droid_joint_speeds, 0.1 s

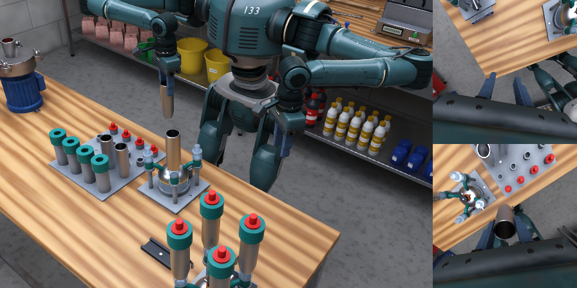R joints 91 43 -90 138 -89 90 -63, 286 -127 278, 0 0 -100, -39 -92 0, 40. L joints 108 77 -104 124 -84 91 -171, 357 322 307, 0 0 -100, -62 -79 0, 38. Torso joints 473. Base. Camera 1140 658 949, -65 -45 -61, -59 81 4

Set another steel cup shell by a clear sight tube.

[0.05, -0.60, 0.06, -0.30, 0.10, 0.05, -0.43, 0.72, -0.02, 0.00, -0.01, 0.01, -0.02, -0.02, 0.01, 0.66, 0.011, 0.000, 0.000, 0.00]
